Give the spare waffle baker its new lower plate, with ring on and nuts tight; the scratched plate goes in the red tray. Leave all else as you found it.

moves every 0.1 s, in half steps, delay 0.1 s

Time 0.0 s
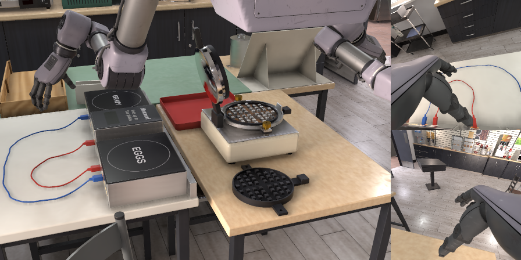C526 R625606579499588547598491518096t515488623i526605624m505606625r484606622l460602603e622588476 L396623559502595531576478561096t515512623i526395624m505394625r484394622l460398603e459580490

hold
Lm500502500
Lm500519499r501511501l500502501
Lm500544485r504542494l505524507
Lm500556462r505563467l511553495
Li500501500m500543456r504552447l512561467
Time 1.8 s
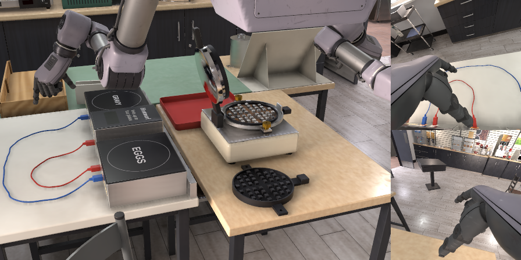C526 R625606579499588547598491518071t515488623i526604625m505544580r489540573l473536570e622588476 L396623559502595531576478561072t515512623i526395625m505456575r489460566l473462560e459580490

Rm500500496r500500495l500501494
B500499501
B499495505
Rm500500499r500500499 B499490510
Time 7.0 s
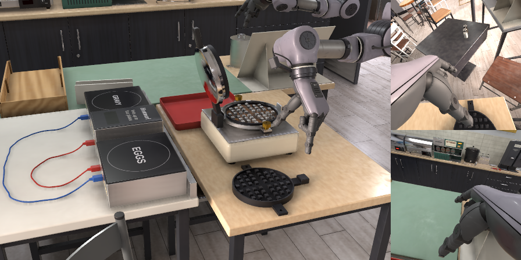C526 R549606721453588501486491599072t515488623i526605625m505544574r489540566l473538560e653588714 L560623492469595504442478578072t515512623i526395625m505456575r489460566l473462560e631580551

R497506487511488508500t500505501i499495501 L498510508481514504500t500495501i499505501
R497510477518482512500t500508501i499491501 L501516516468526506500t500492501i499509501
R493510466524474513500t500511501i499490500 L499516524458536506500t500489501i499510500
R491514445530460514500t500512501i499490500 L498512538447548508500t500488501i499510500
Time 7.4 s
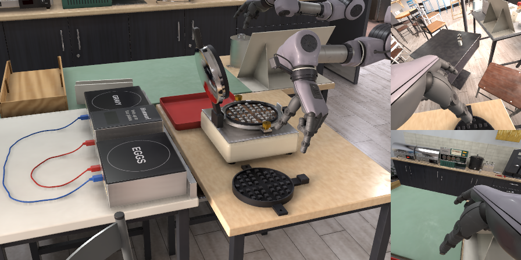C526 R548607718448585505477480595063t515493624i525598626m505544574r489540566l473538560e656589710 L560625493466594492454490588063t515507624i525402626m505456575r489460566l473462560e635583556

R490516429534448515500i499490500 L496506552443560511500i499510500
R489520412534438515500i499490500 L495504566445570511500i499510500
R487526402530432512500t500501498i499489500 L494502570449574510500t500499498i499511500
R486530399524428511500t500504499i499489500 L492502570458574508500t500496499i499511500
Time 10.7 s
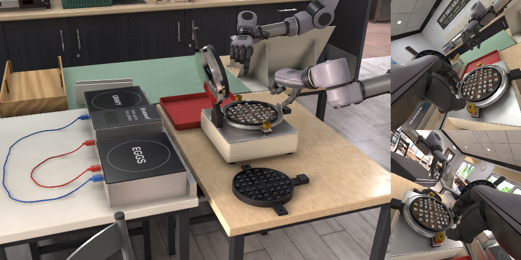C526 R545632632492590457483456412024t515519624i523574626m505544574r489540566l473538560e624596699 L564632570469590531564544437024t515481624i523426625m505456575r489460566l473462560e669596553

R500534500e500540502 L500534500e502540498
R500518500e500526502 L500518500e502526498
hold
hold
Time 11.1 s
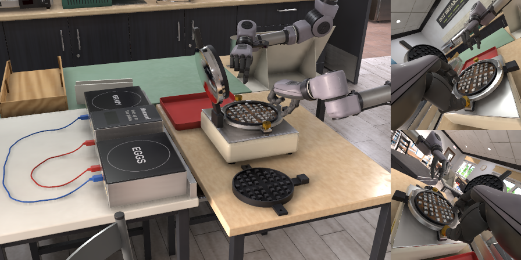C526 R545639632492590457483456412024t515519624i523574626m505544574r489540566l473538560e624604699 L564639570469590531564544437024t515481624i523426625m505456575r489460566l473462560e669604553

hold
hold
R498504498505508497500 L496504501494516499500
R495508495511516494500i500499500 L491508502486536499500
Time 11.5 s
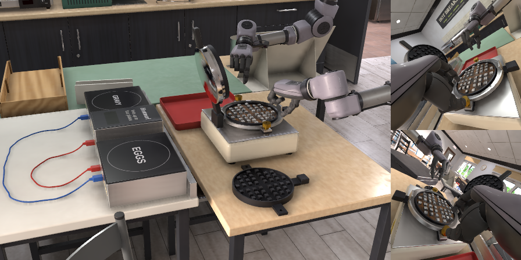C526 R545639632492590457483456412024t515519624i523574626m505544574r489540566l473538560e624604699 L564639570470590531563544436024t515481624i523426625m505456575r489460566l473462560e669604553

R490510490518526491500 L483510503478558498500i500501500
R487514485523534488500t500501500i500499500 L479514502472572496500t500499500
R487518485526540485500 L477514503470584496500t500496500i500504500m500500499r500500499
R485518483527542485500 L476516505467590493500t500499500i500501500
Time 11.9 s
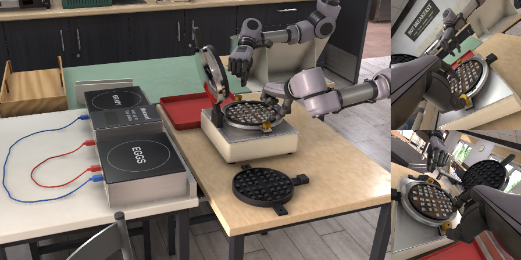C526 R543642631491596472461471412024t515520624i523573625m505544574r489540566l473538560e626605697 L562642570483595526529530409024t515480624i523427625m505456575r489460566l473462560e653601552

R483516484527542485500 L478516508467590493500
R483518484527542485500 L478518510467592493500
R486520489525536489500 L482520507470584496500i500499500r500500501
R489526492520528490500 L487524505476576497500m500500501
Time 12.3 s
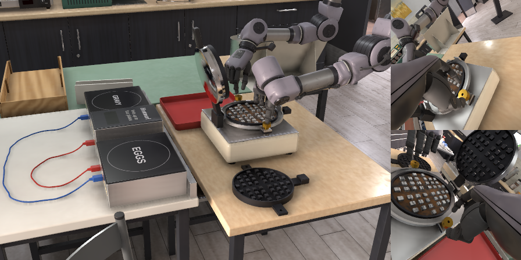C526 R540646628497600493435492424023t515520624i523573625m505544574r489540566l473538560e626605688 L558646571498600509469508405022t515479624i523428625m505456574r489460565l473462560e626591555

R495528495511516494500 L495528505486558497500
R498528498t500501500i500499500 L497528504494540499500t500499500i500501500
R502520500500502500500t500505500i500495500 L500518502498522500500t500495500i500505500
Rt500508500i499492500 L502506500t500492500i499508500
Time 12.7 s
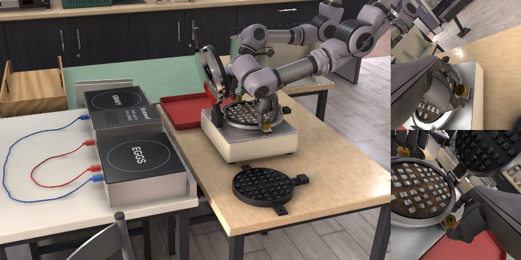C526 R539652628500600500428500431022t515521624i523572625m505544574r489540566l473538560e626605682 L557652571500600501436501423022t515479624i523428625m505456575r489460566l473462560e613582560

Rt500506500i500495500 Lt500496500i500505500
Ri500495500 Lt500496500i500505500
Rt500500499i500499500 Lt500497500i500503500
Rt500507498i499493498m500500499r500501499l500500499
Rt501514496i499486495m500500497r500500497l500500497 Li500504499m500500499r500500499
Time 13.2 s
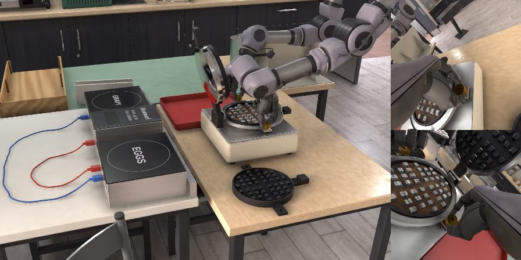C526 R539652628500600500427500431013t515526624i522565626m505544574r489540566l473538560e626605682 L557652571500600501435501424012t515473624i522435626m505456575r489460566l473462560e612581560

Rt502519495i499482493 L500502500t501490497i499511496m500500497r500500497l500500498
Rm500500497r500500497 Lt502483494i499518493
R500500500500492500500i498483494m500500497r500500497l500500498 L498500500500492500500t502481494i498518493m500500497r500500497l500500497
R498500498502454500500m500500497l500500498 L498500500498454500500t502481494i498518493m500500497r500500497
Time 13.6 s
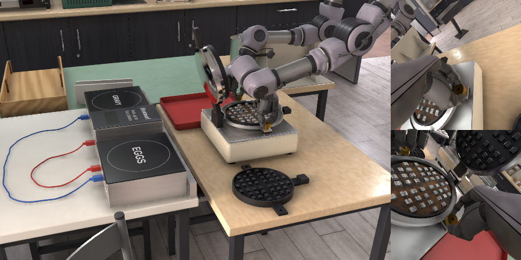C526 R539652628500600500427500431010t514529624i522563625m505544571r489540563l473538557e626605682 L557652571500600501435501424010t515471624i522437625m505456572r489460564l473462558e612581560

R498500498502412500500t503517495m500500497r500500497l500500498 L496500497498410502500m500500497l500500498
R498500498500388500500m500500497r500501497l500500498 L496500497500386502500t504482495m500500497r500500497l500500498
R498500498498384500500 L497500495502380502500m500500497r500500497l500500498
R499500496500386498500t504517495i498482494m500500497r500501497l500501498 L497500495502382502500
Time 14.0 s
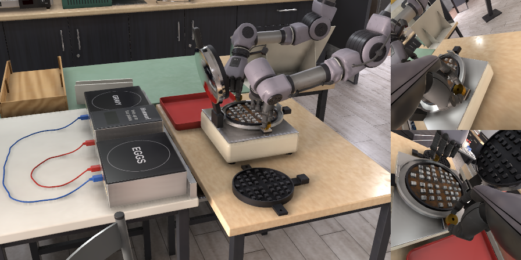C526 R539652627500600501471501404010t513529624i522563625m505544567r489540559l473538554e615602684 L557652571501600499482499402009t513470623i522437625m505456569r489460561l473462556e624591558

R501500496500384498500 L499500496500380502500m500500497r500499497l500499498
R501500496500386498500 L499500496500382500500
R500500498500382500500m500501498r500501499l500501498 L501500496500378502500m500500497l500499498
R502500498500384500500 L501500496500380502500r500499499l500499498
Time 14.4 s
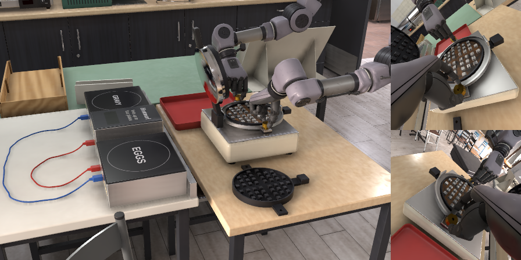C526 R539652627500600500549500413010t514529624i522563625m505544565r488541557l473539553e594592677 L557652570501600500562499421009t514470624i522437625m505456565r488459557l473462553e646601559

R502500498502390500500t503513496i499486495l500501499 L503500496500386502500t503487496i499514495
R502500498502430498500t501504499i500495499m500499501l500500501 L501500496500430502500t501495499i499505499m500500501l500500501
R500500500502480498500t500499500i500500499r500499500 L500500498500480502500t500501500i500499500r500501501
R498500500502542500500i500501500l500499501 L498500500500544500500
